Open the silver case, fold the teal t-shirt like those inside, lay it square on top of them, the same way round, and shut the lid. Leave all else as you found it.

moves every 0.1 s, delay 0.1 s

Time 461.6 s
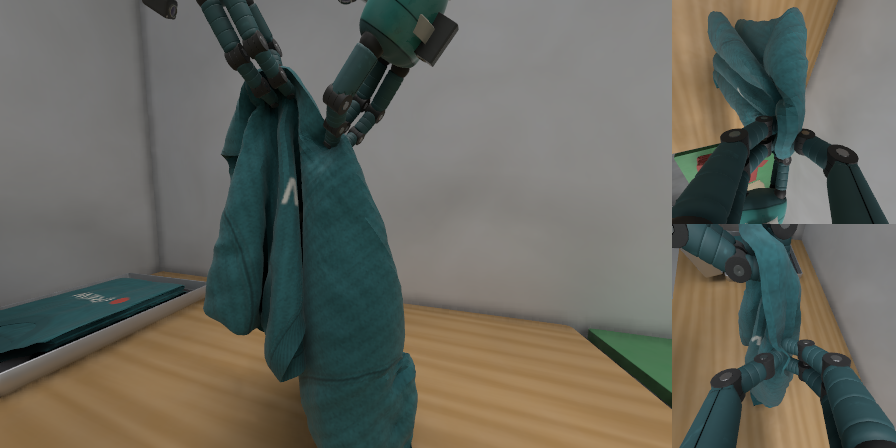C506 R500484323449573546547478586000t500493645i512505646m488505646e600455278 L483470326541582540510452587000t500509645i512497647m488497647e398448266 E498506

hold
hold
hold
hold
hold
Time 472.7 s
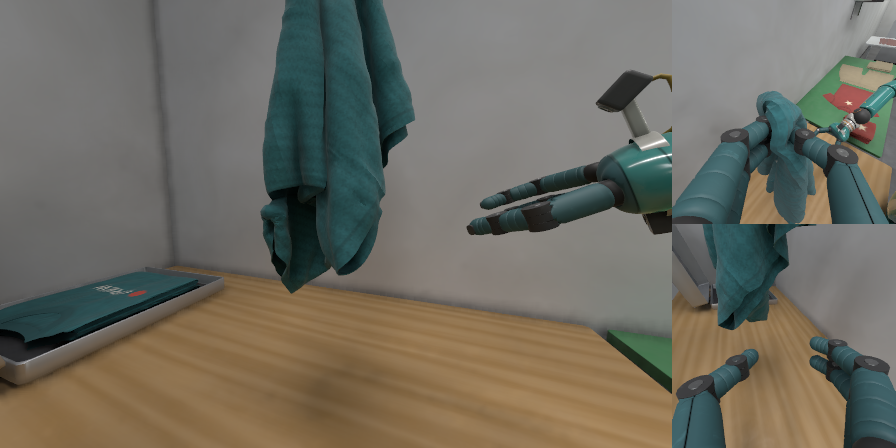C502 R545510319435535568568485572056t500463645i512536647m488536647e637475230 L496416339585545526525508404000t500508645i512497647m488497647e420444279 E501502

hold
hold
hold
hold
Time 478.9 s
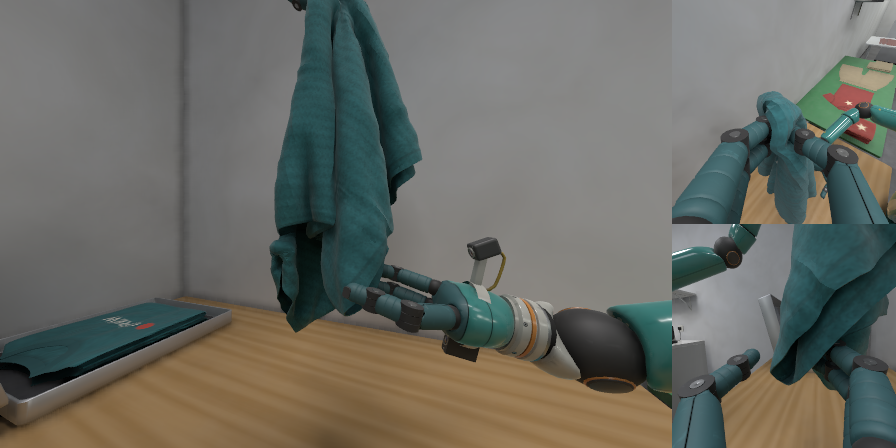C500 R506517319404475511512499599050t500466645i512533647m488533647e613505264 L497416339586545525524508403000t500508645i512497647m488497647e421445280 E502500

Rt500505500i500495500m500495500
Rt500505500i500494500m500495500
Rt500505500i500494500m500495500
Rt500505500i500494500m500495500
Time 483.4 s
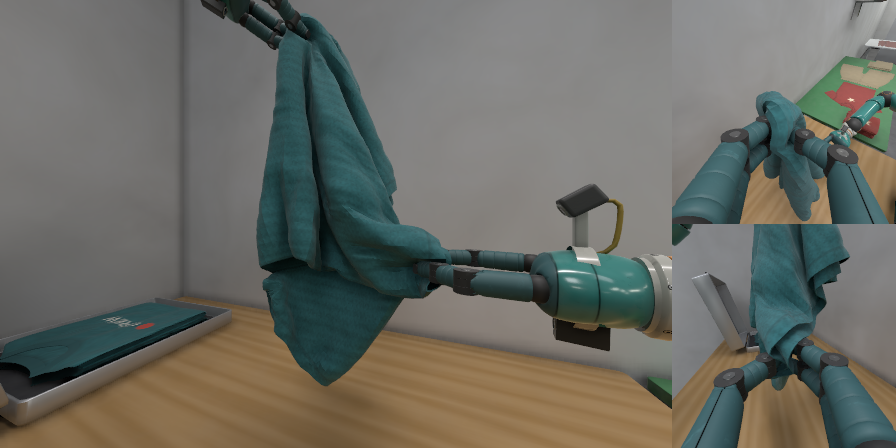C500 R527513318420501560560500580000t500494646i512505648m488504646e630514234 L485429345587542525524508403000t500508645i512497647m488497647e410457281 E502500

R520484502495514494500e492532483 L490512504500500499500
R520479503495514494500 L490513504
R520475503495514493500 L490514504500500499500
R517471502495515493500 L490513503
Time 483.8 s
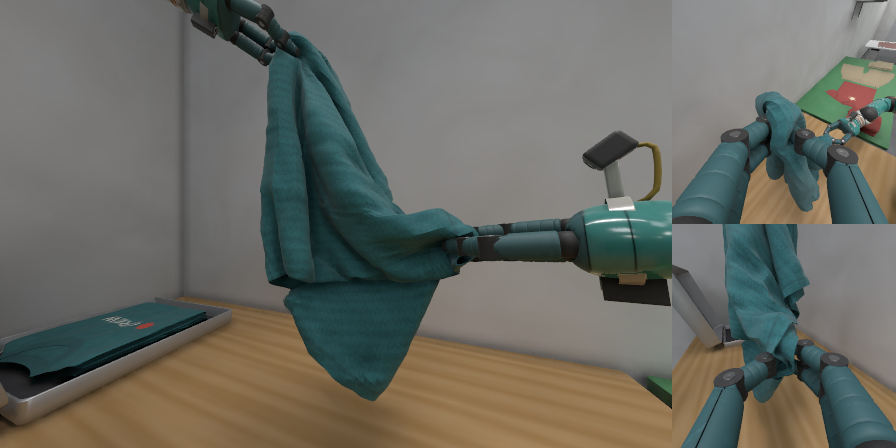C500 R536504319433513574574499567000t500494646i512505648m488504646e628521230 L481435346588541525524507403000t500508645i512497647m488497647e406461281 E502500

R513470501495514493500 L490515503500501499500
R510468500495510494500 L489516504500501499500
R508466500495505495500 L489516504
R507463499496502496500 L490517503500500499500
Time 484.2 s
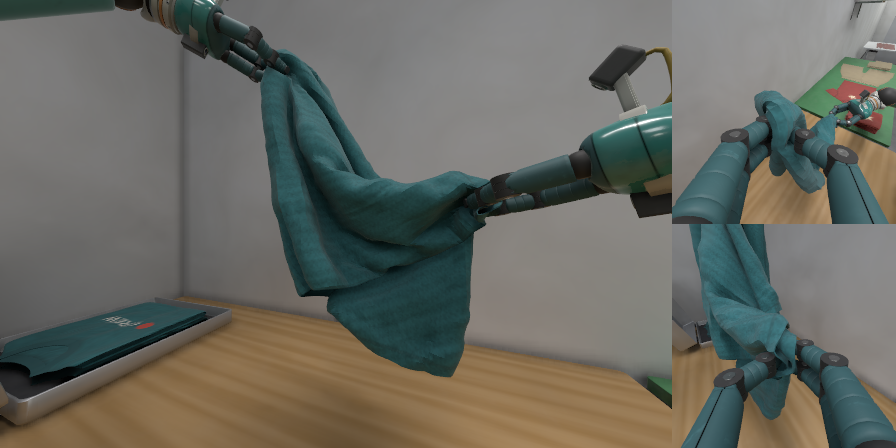C500 R541491319447524581583496556000t500494646i512505648m488503646e629513238 L476441348588540525524507403000t500508645i512497647m488497647e402466280 E502500

R507460499496501497500e507458514 L490517503
R506457499496501497500e504456514 L489517503500500499500
R505455499496501496500 L489518503500501499500
R504454499496501496500 L489518503500501499500
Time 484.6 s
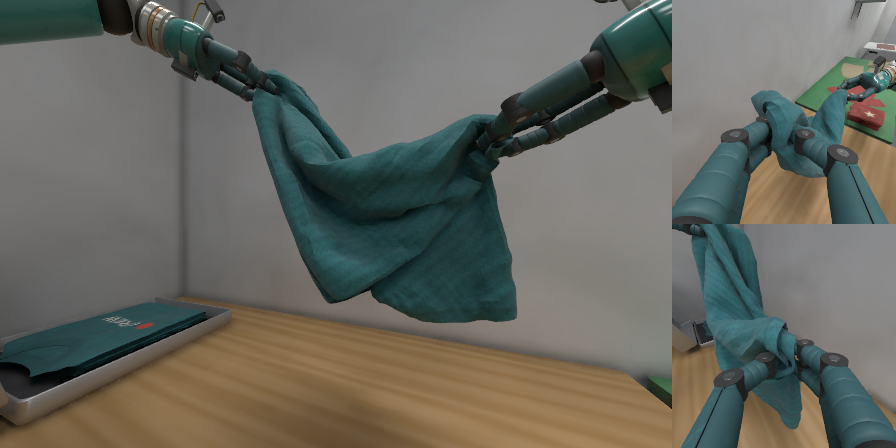C500 R543474319449532580584495555000t500494646i512505648m488503646e630495245 L472449349589538524524507403000t500508645i512497647m488497647e398472279 E502500

R503454499496501496500 L490519504500500499500
R502454499496501497500 L491517503500500499500
R502455500496501497500 L492516502
R501458500497501497500m500477487 L493516502500500499500
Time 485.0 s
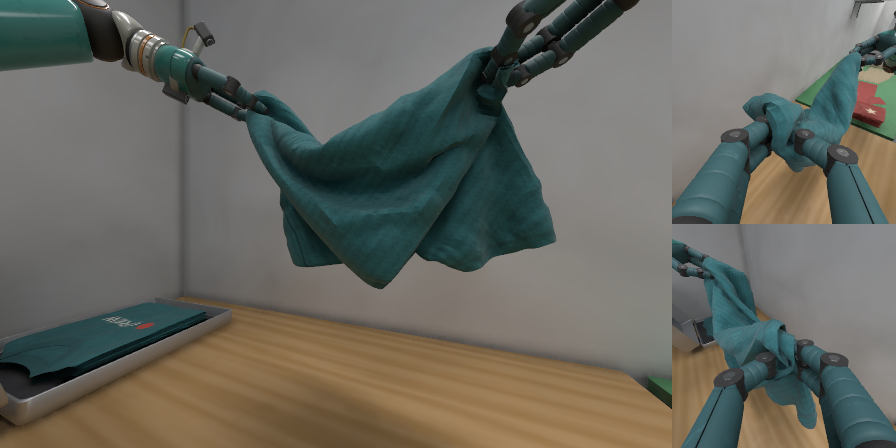C500 R545452318453540579584493554000t500494646i512505648m488503646e627479252 L467457350590537524523506403000t500508645i512497647m488497647e396477278 E502500

R499460501 L494516502
R497461502 L495514502500501499500
R496462502500500500500 L496512501
R495464502 L498512500500500499500
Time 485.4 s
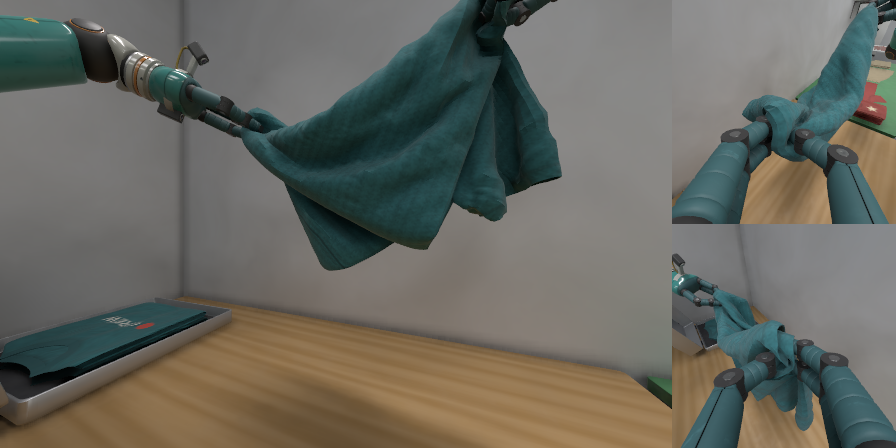C500 R544438319454541578584493554000t500494646i512505648m488503646e620468258 L466462351590536523523506403000t500508645i512497647m488497647e394481277 E502500

R493464503 L499512500
R491466503 L501510498
R490467504 L503509497
R489468504 L506509496
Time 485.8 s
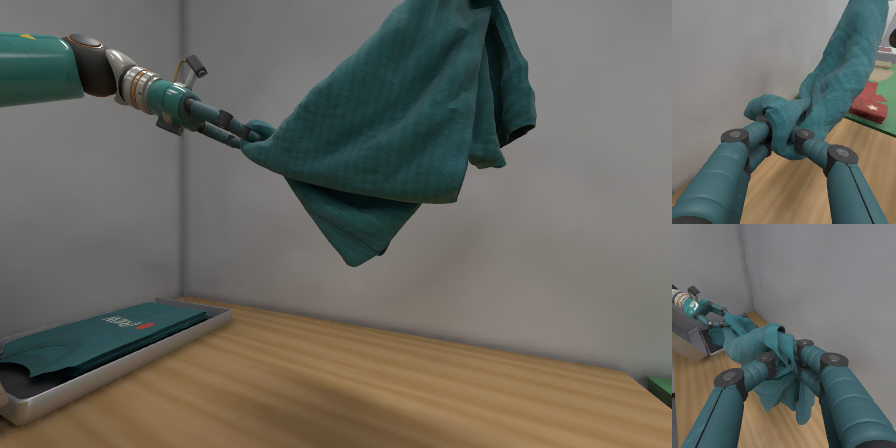C500 R540423320454541578584493554000t500494646i512505648m488503646e612457264 L466467350591535524523506403000t500508645i512497647m488497647e392485275 E502500

R488469504 L508509495
R488470505 L510507494
R488472505 L510506493
R488474504 L511506493
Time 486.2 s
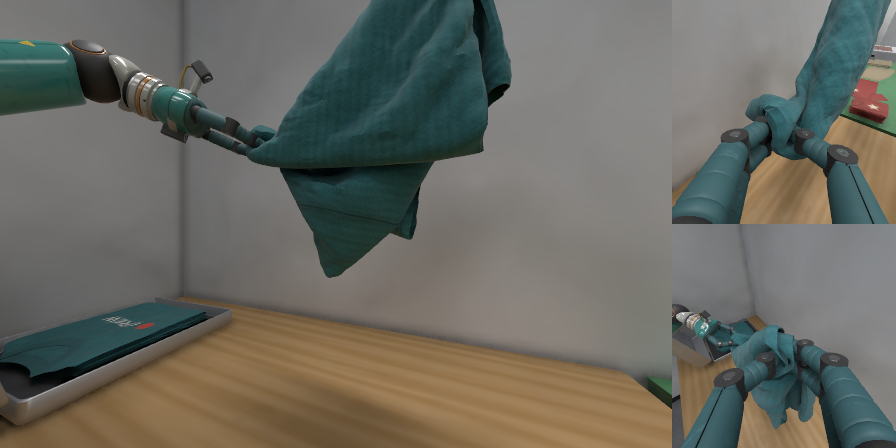C500 R535410322454541578584493554000t500494646i512505648m488503646e603448267 L470470348591535524523505403000t500508645i512497647m488497647e391488275 E502500

R488475504 L511506493e496502497
R488477504 L511505493
R489479504 L510505493
R490480504 L510504494
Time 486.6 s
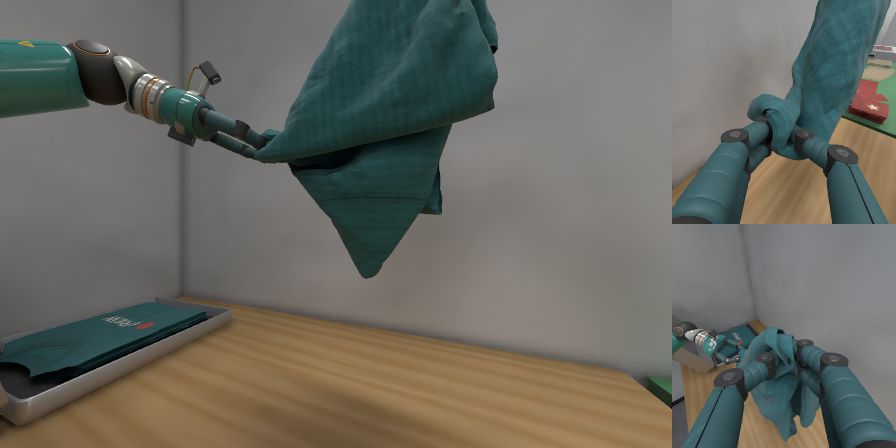C500 R530400324453541578584493554000t500494646i512505648m488503646e594440268 L475473345591535524523505403000t500508645i512497647m488497647e390488274 E502500

R491483503 L508504495
R494489502 L505502497501501500500
hold
R500499500500500500500
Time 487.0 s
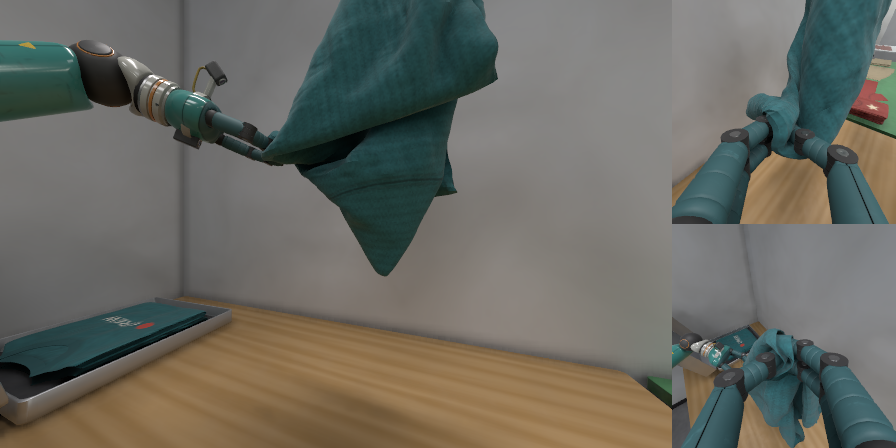C500 R527395325454541579584493554000t500494646i512505648m488503646e590436268 L477474344591535523523506403000t500508645i512497647m488497647e390489274 E502500

hold
hold
hold
hold
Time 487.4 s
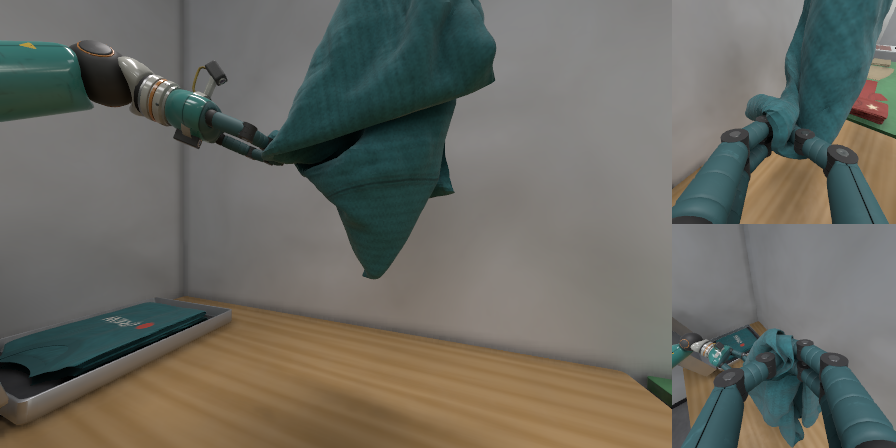C500 R527395325454541578584493554000t500494646i512505648m488503646e589436268 L477473344591535523523506403000t500508645i512497647m488497647e390489274 E502500

hold
hold
hold
hold
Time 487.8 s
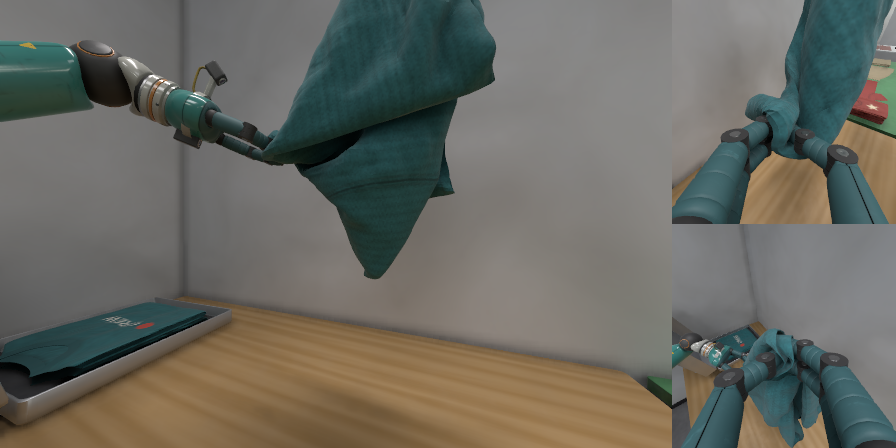C500 R527395325454541578584493554000t500494646i512505648m488503646e589436268 L477473344591535523523506403000t500508645i512497647m488496647e390489274 E502500

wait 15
Li500524485m500525485
Lt500484490i500511492m500511492
Lt500511500i500483500m500484500
Lt500530501i500468500m500466500
Lt500535501i500468500m500467500
Lt500533499i500470499m500473499
Lt500518498i500483499m500488499
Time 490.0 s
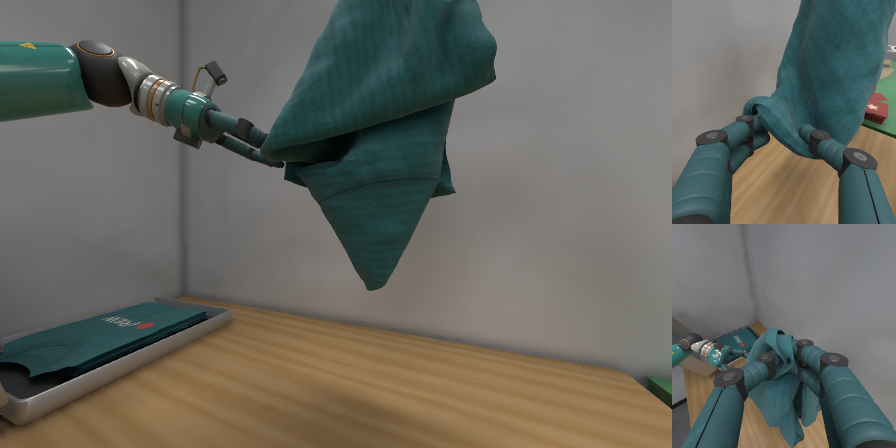C500 R527395325454541578584493554000t500494646i512505648m488503646e589436268 L477474344591535523523506403051t500536646i512469647m488467647e390489274 E502500

Lt500504500i500493500
Lt500496501i500499500
Li500502500
hold
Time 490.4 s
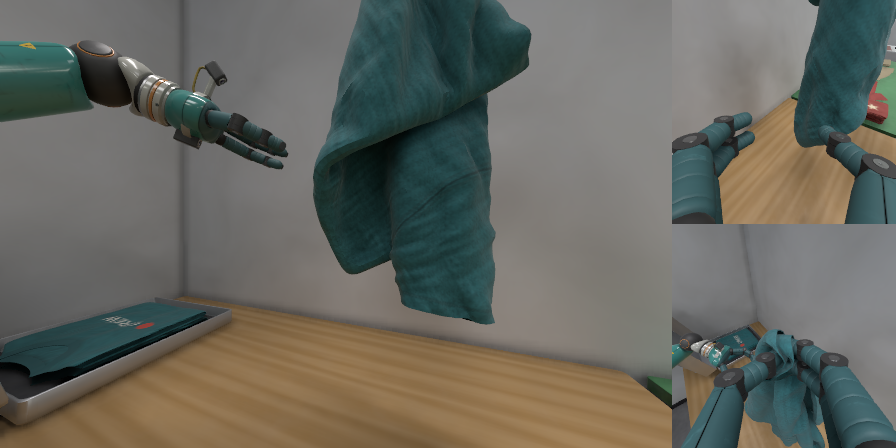C500 R527395325454541578584493554000t500494646i512505648m488503646e589436268 L477474344591535523523506403068t500544645i512458646m488459646e390489274 E502500

Li500501500
Lt500499500
L497499499
L495498498
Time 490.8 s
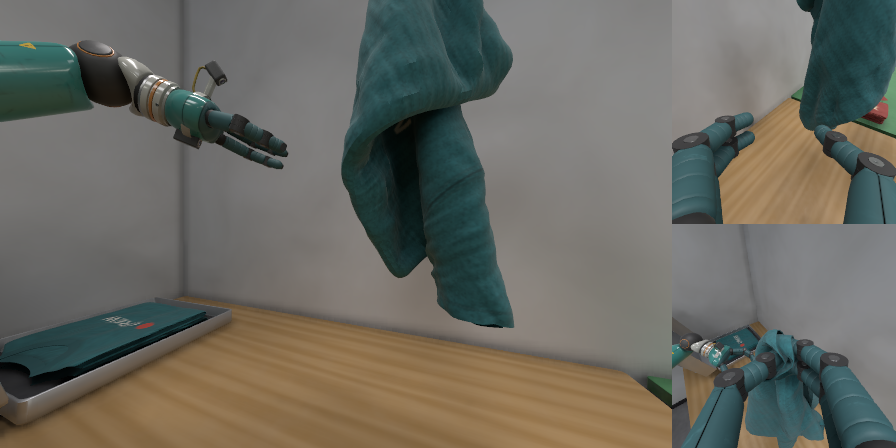C500 R527395325454541578584493554000t500494646i512505648m488503646e589436268 L477473344591535523523506403066t500542645i512459646m488459646e390489273 E502500

L493498498
L492498498
L492497499
L492497498
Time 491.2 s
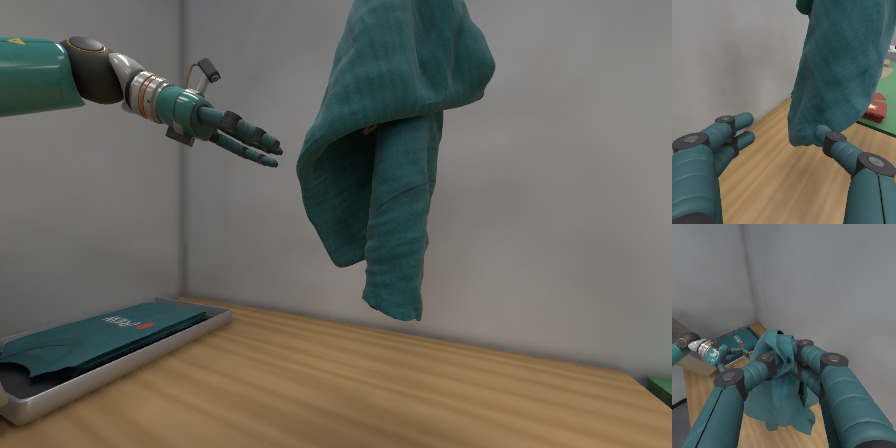C500 R527395325454541578584493554000t500494646i512505648m488503646e589436268 L473472343591535523523506403066t500542645i512459646m488459646e388489272 E502500

L487498497
L482500495
L479501495
L479500494
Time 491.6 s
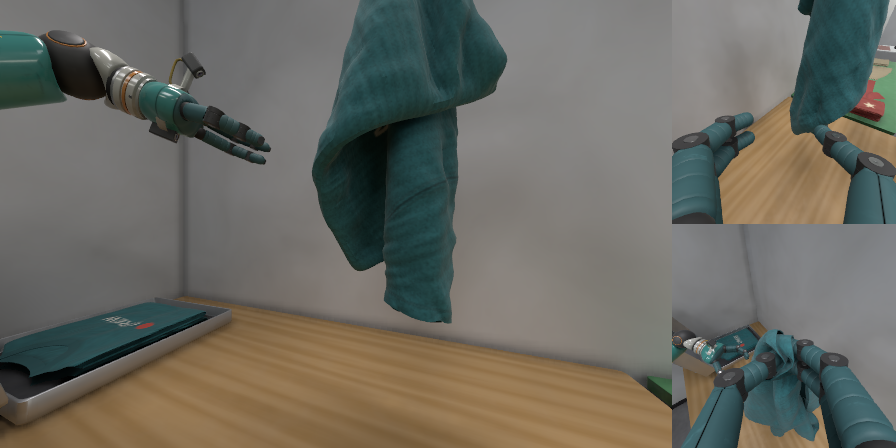C500 R527395325454541578584493554000t500494646i512505648m488503646e589436268 L468472341591535523523506403066t500542645i512459646m488459646e385489269 E502500

L479501494
L479501495
L479501495
L480500495
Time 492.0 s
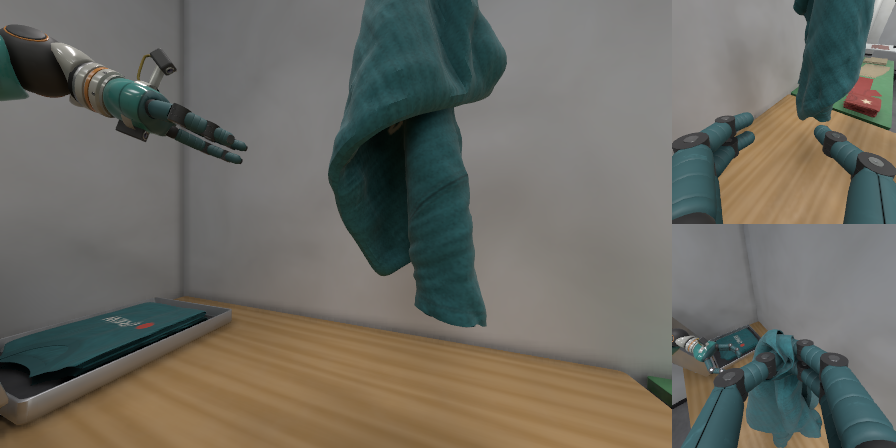C500 R527395325454541578584493554000t500494646i512505648m488503646e589436268 L457472339591535523523506403066t500542645i512459646m488459646e381490265 E502500

L488500497
L496500499
hold
hold
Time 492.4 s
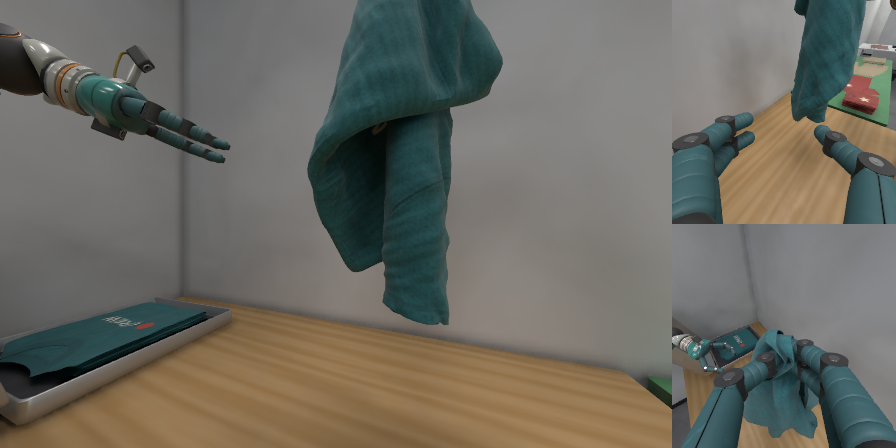C500 R527395325454541578584493554000t500494646i512505648m488503646e589436268 L454472338591535523523506403066t500542645i512459646m488459646e379490263 E502500

hold
hold
L500500499
hold
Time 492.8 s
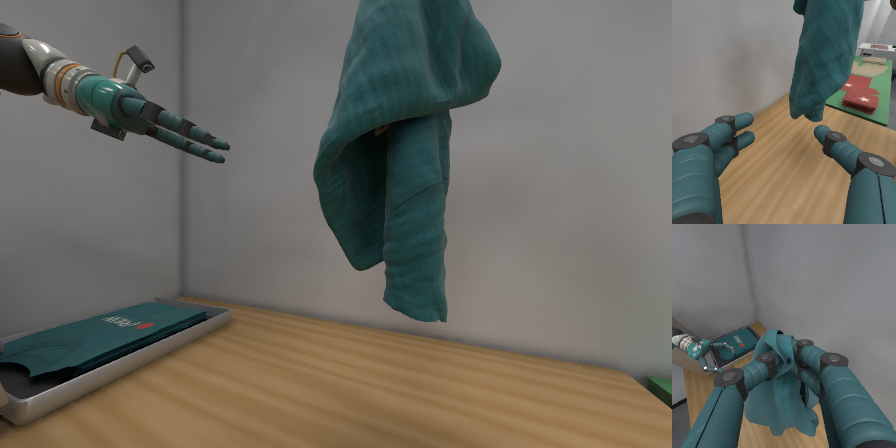C500 R527395325454541578584493554000t500494646i512505648m488503646e589436268 L454472338591535523523506403066t500542645i512459646m488459646e379490263 E502500

hold
hold
hold
hold
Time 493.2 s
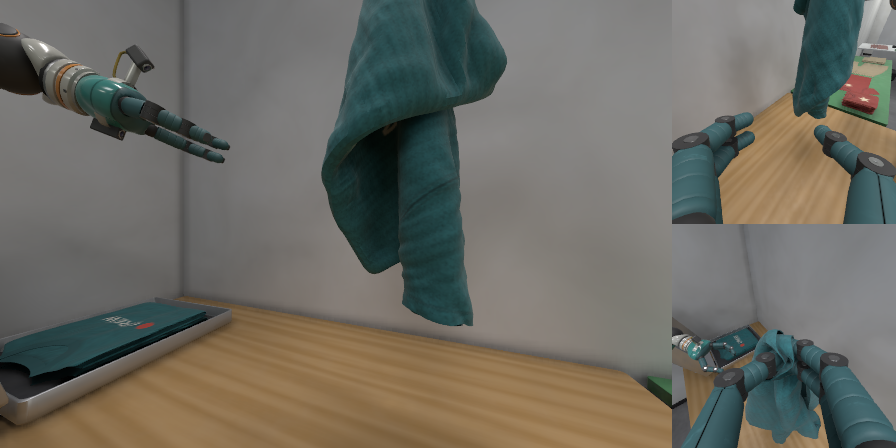C500 R527395325454541578584493554000t500494646i512505648m488503646e589436268 L454472338591535523523506403066t500542645i512459646m488459646e379490263 E502500

hold
hold
hold
hold
